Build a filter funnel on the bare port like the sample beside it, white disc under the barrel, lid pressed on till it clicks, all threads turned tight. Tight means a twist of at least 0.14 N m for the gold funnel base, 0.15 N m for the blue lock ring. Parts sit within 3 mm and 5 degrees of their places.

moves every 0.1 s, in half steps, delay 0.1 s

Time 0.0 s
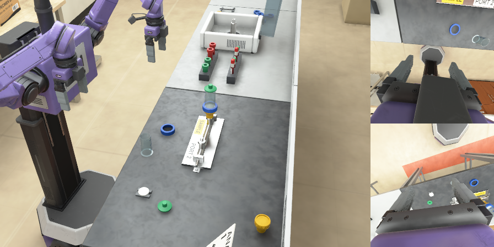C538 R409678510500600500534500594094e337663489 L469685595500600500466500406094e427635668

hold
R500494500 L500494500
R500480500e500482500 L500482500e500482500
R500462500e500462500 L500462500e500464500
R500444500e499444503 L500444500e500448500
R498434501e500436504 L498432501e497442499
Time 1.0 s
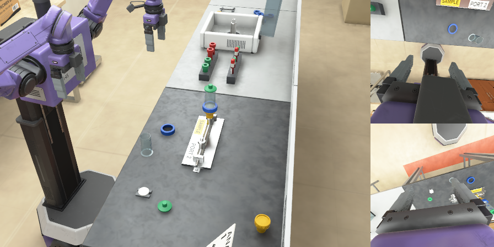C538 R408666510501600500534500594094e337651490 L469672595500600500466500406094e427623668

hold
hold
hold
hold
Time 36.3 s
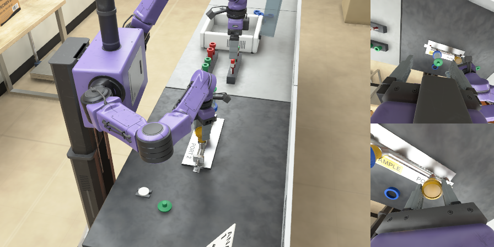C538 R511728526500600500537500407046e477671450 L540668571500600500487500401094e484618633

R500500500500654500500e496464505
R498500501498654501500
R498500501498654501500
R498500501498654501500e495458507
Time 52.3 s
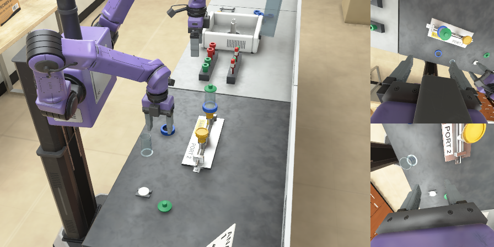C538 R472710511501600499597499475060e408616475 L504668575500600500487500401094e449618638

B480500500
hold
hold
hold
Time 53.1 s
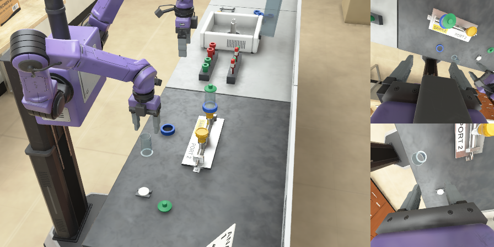C538 R464710512500600499597499475060e398616476 L496669577500600500487500401094e439618639

hold
hold
hold
hold
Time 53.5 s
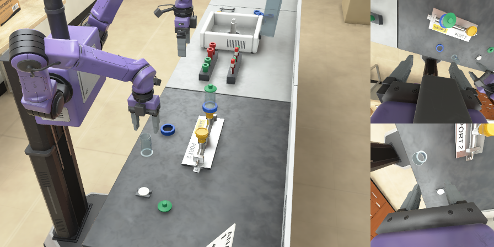C538 R464710512500600499597499475060e398616476 L496669577500600500487500401094e439618639

R497500490500494500497 L495498512
R497506479500484500500 L493500525
R497518458500468500500e493528451 L488500553
R495534438500452500500e493542431 L483500572
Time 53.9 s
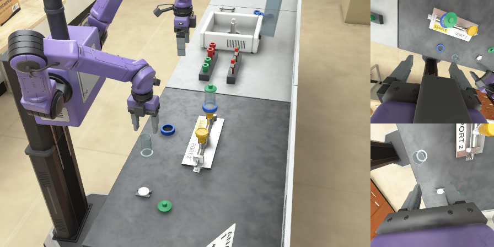C538 R463710511501600499597499477057e398617475 L495668578500600500487500401094e439618640

R493552419500440500500e493560414 L478500584
R491570406500430500500e490572409 L478500579
R490584402500426500500e490582409 L484500564
R491592404500424500500e488588415 L489500545
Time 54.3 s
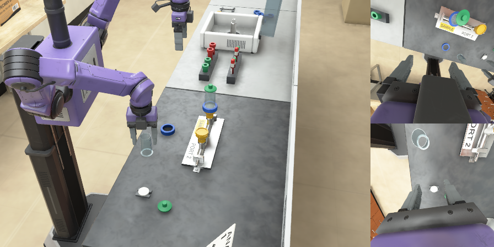C538 R462717500501600500600499506057e397625463 L492669590500600500487500401094e435618651

R493594410498422501500e489590424
R491590420498422501500e488590433
R492580433498426501500e490582446
R494566448498432501500e490570458
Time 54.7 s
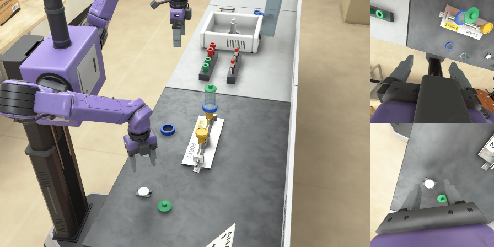C538 R461731485500600500589499546057e395639450 L491669595500600500487500401094e432619655

R495550464500446500500
R497534479500462500500 L499500503
R498520488500478500500
hold
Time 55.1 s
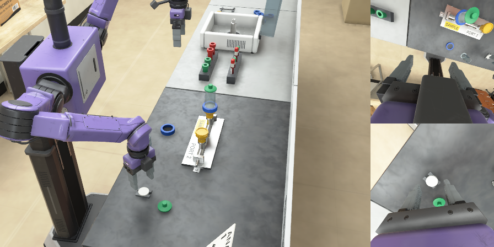C538 R460740479500600501570499572057e393648444 L491669595500600500487500401094e432619655

hold
hold
hold
R503512501
R503524501
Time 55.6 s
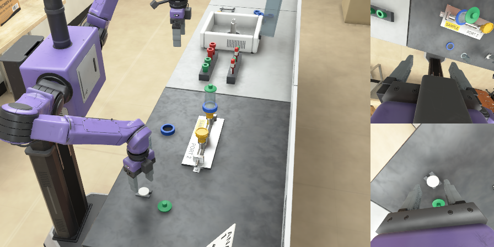C538 R460742478500600500566500575057e393650444 L491669596500600500487500401094e432619655

R503536501
R503542501
R500538500e519516496
R500530500e511514496
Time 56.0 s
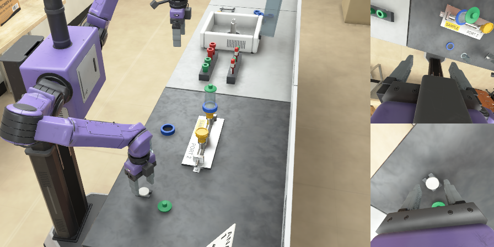C538 R461746478500600500566500575057e396650444 L491669596500600500487500401094e432619655

Re505510497
hold
hold
hold
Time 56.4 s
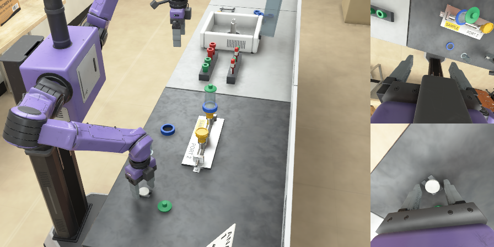C538 R461750478500600500566500575057e397652443 L491669595500600500487500401094e432619656

R500500500500500500476
hold
hold
hold
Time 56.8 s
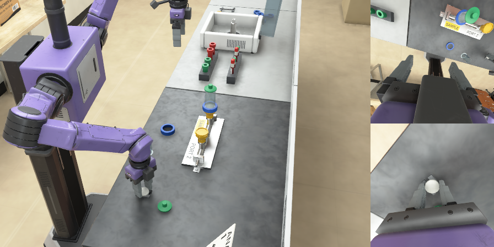C538 R461750478500600500566500575036e397652443 L491669596500600500487500401094e432619655

R500498500
R500488500500500500496
R502474503500498500500
R516458516500492500500
R532444532500486500500e524472518
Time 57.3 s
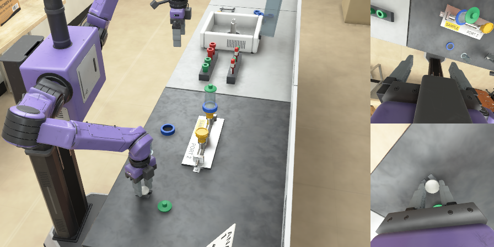C538 R461748478500600500566499575036e396652444 L491669595500600500487500401094e432619655

R556434554500474500500e552462530
R576430574500462500500e576458544
R590430589500450500500e592460556
R597434599500442500500e597466562
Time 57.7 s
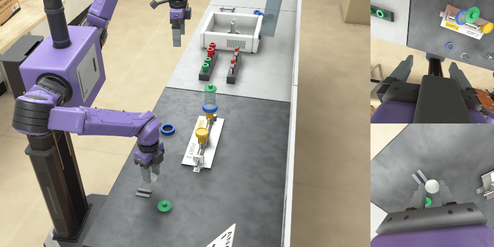C538 R470738486500600500555500584036e403646448 L491668595500600500487500401094e432618655

R600436604502440499500e598476568
R603440605502438499500e596484572
R604444607502438499500e596494577
R604450607502436499500
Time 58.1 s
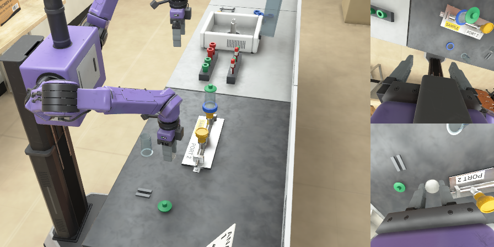C538 R485728501500600499525501597036e418641458 L491669596500600500487500401094e432618655

R604458607502436499500
R599466602502438499500
R590478589502442499500
R575490575502448499500
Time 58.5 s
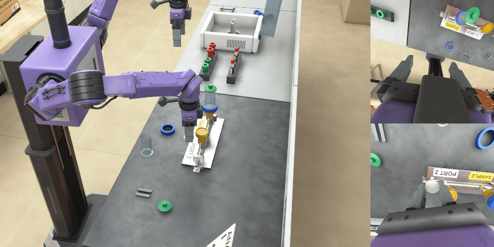C538 R501721517499600500492500600036e433642471 L491669596500600500487500401094e432618655

R556500554502460499500
R538506534502472499500e532528528
R522506518
hold
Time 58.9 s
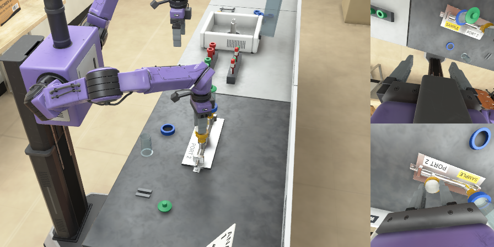C538 R510721526499600500470499596036e442646481 L491669596500600500487500401094e432618656

R504502502499496498500
hold
hold
R499500498500500500500
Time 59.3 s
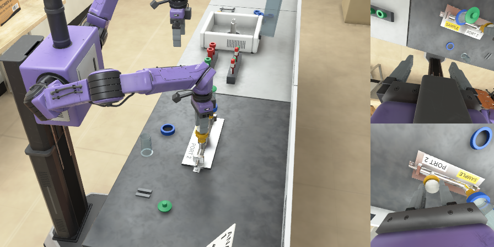C538 R511721527500600500468500595036e443647481 L491669596500600500487500401094e432618656

R499500498
R501502497
R502506499
R502510499
R502512499
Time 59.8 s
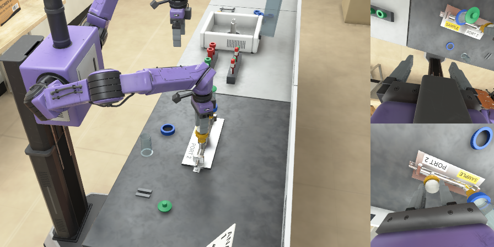C538 R511722526500600500468500595036e443647481 L491669596500600500487500401094e432618656

R502512499
R500510500
R500506500
hold
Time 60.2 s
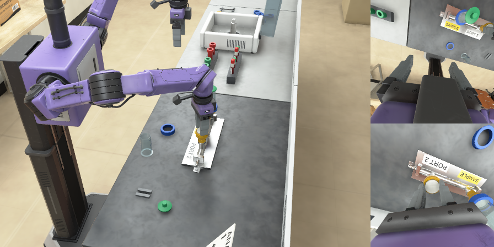C538 R511724526500600500468500595036e443648481 L491669596500600500487500401094e432618656

hold
R500502500500500500524
hold
hold
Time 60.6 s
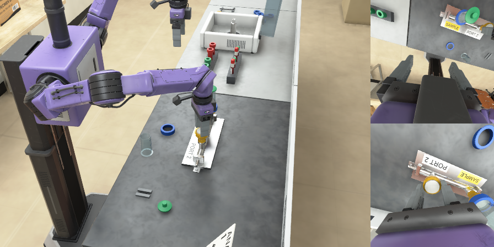C538 R511724526500600500468500595058e443648481 L491669596500600500487500401094e432618656

hold
R500494500
R500484500
R491472500500496500500
R473466501500488500500
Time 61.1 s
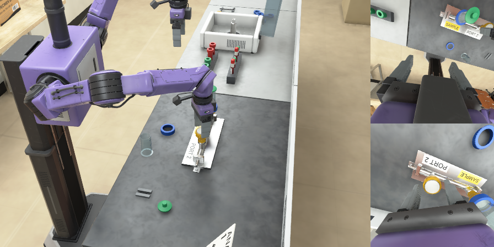C538 R511723526500600500468500595060e443648481 L491669596500600500487500401094e432618656

R446468503500474500500
R415474504500458500500e457480448
R388484506500444500500e447484436
R369492505500436500500e443492429
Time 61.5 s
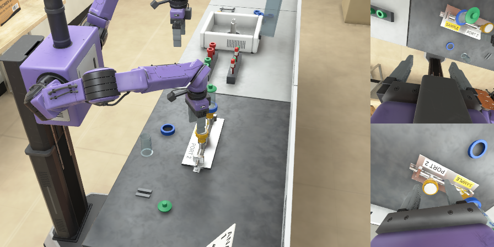C538 R505719527500600500458500591060e439644478 L491669596500600500487500401094e432618656

R361500505501430502500e442496430
R357510507501428502500e444504433
R362516507501426502500e449512439
R368524506498428501500e458518446
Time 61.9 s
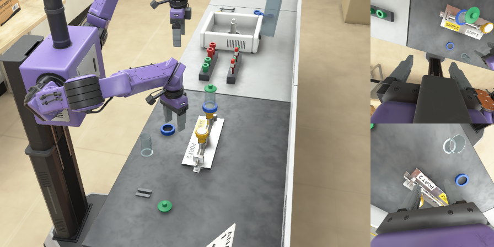C538 R484718528501600500429500570060e430643466 L491669596500600500487500401094e432619655

R384528506498430501500
R402530505499432503500
R426530503499442503500
R451526503501456502500
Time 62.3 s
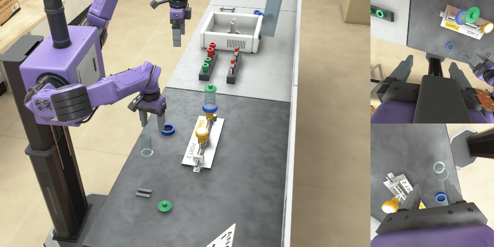C538 R465722529501600500408501539060e424646459 L491668596500600500487500401094e432618656

R471518502501472502500
R485512502
hold
R497502499500498500500
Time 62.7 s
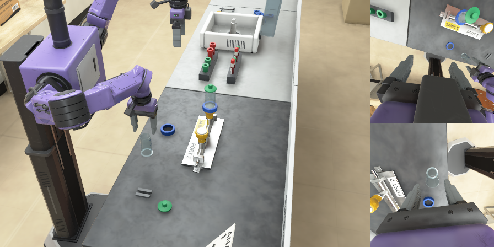C538 R459725529500600500402500520060e423648456 L491669596500600500487500401094e432618656

hold
hold
R500510500
R503524501
R501544502e516522500
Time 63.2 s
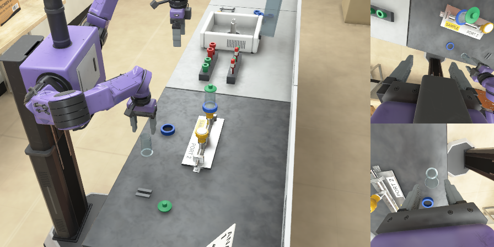C538 R459726529500600500402500519060e423649456 L491669596500600500487500401094e432618656

R502558499e520528503
R500562500e522530502
R499556498e518526504
R500542500e514520501
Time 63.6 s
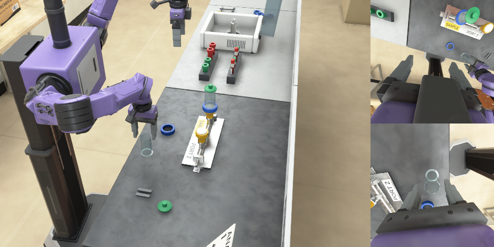C538 R459734529500600500402500519060e426652457 L491669596500600500487500401094e432619656

R500530500
hold
R500508500 L500500500
hold
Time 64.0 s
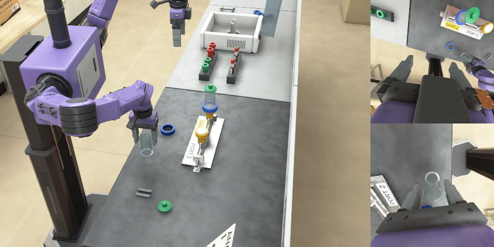C538 R459739529500600500402500519060e428655457 L491669596500600500487500401094e432618656

hold
hold
R498500501500500500478
hold
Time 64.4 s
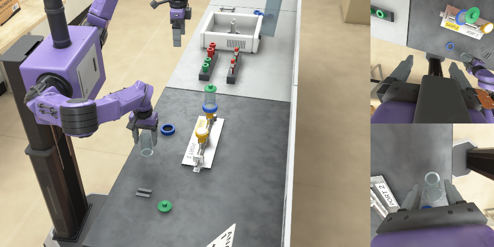C538 R459740529500600500402500519054e428655457 L491669596500600500487500401094e432618655

hold
R500500500500500500495
R500494500
R500482500
R511462499500496500500
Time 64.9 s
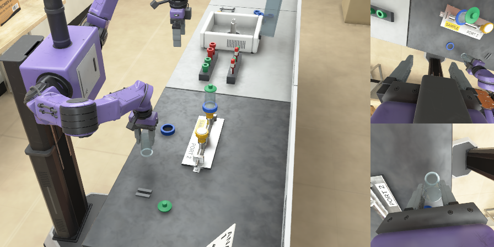C538 R459739529500600500402500519040e428655457 L491669596500600500487500401094e432618655

R527440499500488500500
R554422497500474500500
R580408496500460500500e504480516
R601404496500448500500e517488522
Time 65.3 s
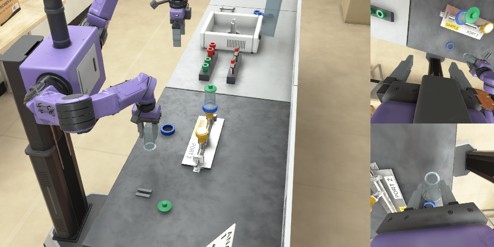C538 R464730529500600500401500511040e426652457 L491668595500600500487500401094e432618655

R614402495500440500500e527494528
R622406496500434500500e537498537
R626412495500432500500e544500546
R629424496502430499500e550506552
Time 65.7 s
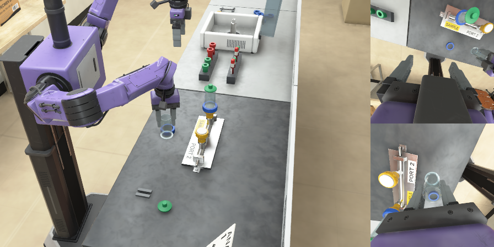C538 R482715528499600500402499479040e430650461 L491669595500600500487500401094e432618655

R631436495501430497500e556512558
R623458495501432497500e556522558
R607484494499438498500
R582506495499446498500
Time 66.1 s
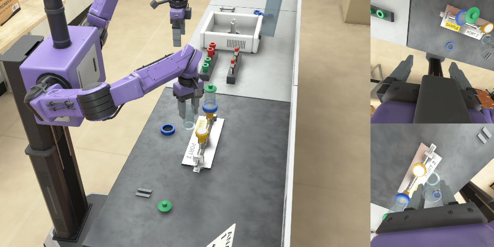C538 R501705527499600500417499445040e438652470 L491669596500600500487500401094e432619655

R554518497499460498500
R531520498501474497500
hold
R504508500500494500500
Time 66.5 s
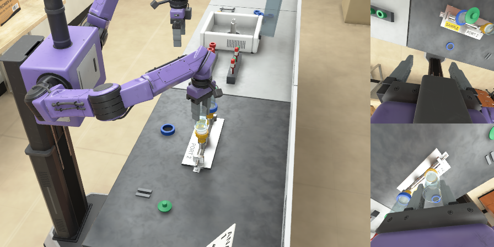C538 R510708526500600500430500428040e444656475 L491669596500600500487500401094e432619655

hold
hold
R500500500
hold
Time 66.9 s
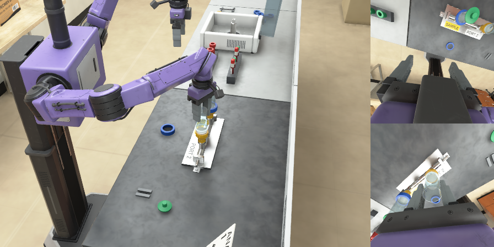C538 R511708526499600500432500427040e444657476 L491669596500600500487500401094e432619655

R502500499
R502502499
R503506498
R503508501
R503510501
R500512500
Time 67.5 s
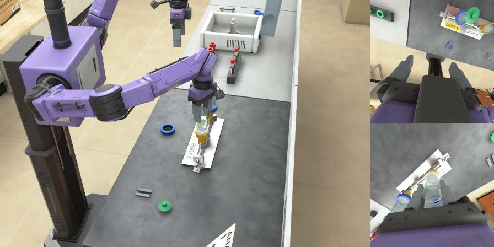C538 R511709526499600500432499427040e444657476 L491669596500600500487500401094e432619655

R500512500
R500510500
R500506500
hold
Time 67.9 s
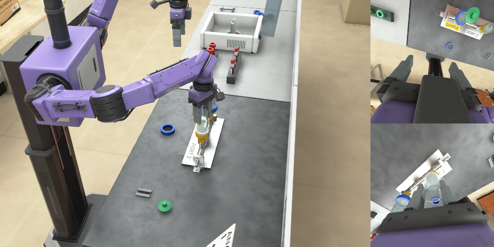C538 R511711526499600500432499427040e445658476 L491669596500600500487500401094e432619655

hold
R500502500500500500534
hold
hold
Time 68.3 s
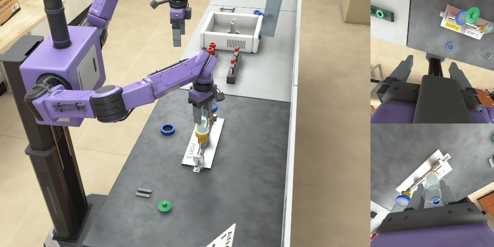C538 R511711526500600500432500427055e445658476 L491669596500600500487500401094e432619655

hold
R498492501
R498482501
R500462500
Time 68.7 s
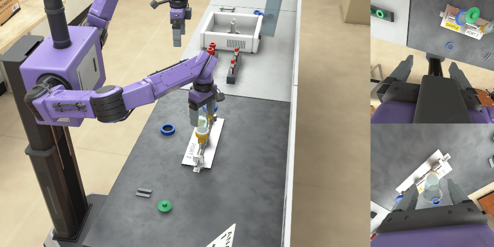C538 R511711526500600500432500427074e445658476 L491669596500600500487500401094e432619655

R500442500500498500500e497482506
R494434506500494500500e495476507
R486440515500486500500
R469466531500474500500
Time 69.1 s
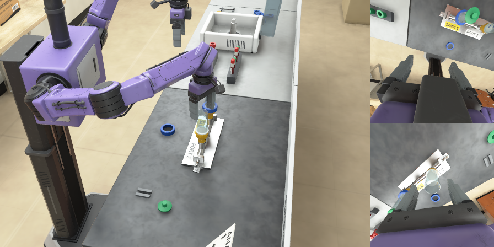C538 R511703527500600500433500426074e444655477 L491669596500600500487500401094e432618655

R451498551500462500500
R434530567500452500500
R425558579500446500500
R420576582500444500500e510538494
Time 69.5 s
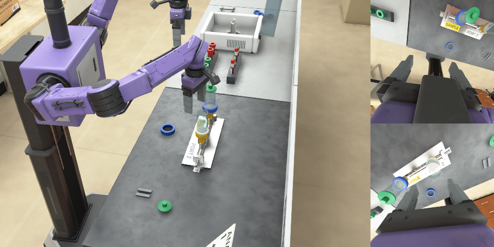C538 R504702534500600499449499414074e443654477 L491669596500600500487500401094e432618655

R418588583501442502500e517548502
R420596582501442502500e523558508
R424600580501442502500
R428604575502442499500
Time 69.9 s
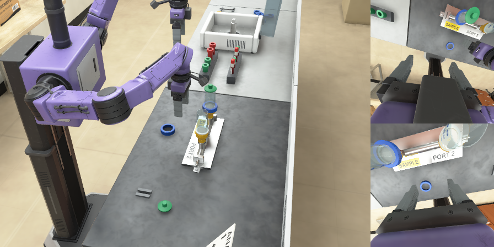C538 R491716547500600499478499402074e446660477 L491668596500600500487500401094e432619655

R432604571502442499500
R441598559502444499500
R451586548501448502500e518564524
R466570533501458502500
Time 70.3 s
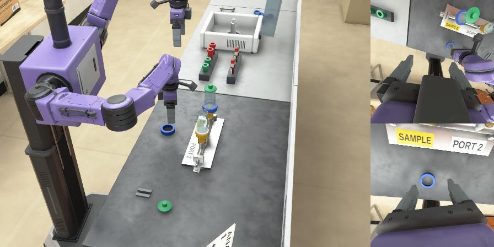C538 R481732558500600499509499400074e450669480 L491669596500600500487500401094e432618655

R478550522501470502500
R487532514502482499500
R492516507502490499500
hold
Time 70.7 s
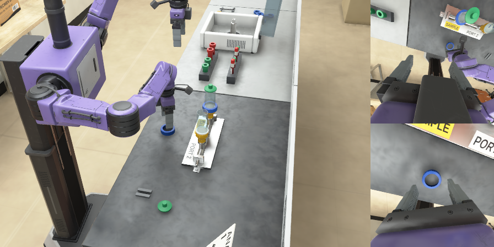C538 R478740562500600500526500403074e451676483 L491669596500600500487500401094e432619655

R498502501500498500500
hold
hold
R502508499
R502516499
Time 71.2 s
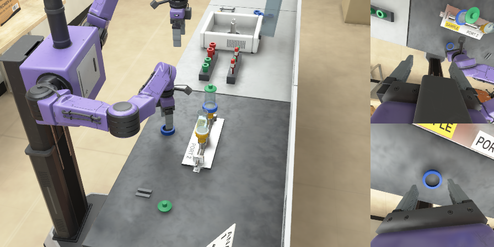C538 R477741562500600500527500404074e451677483 L491669596500600500487500401094e432619655

R502530499
R502540499
R502542499
R500538500
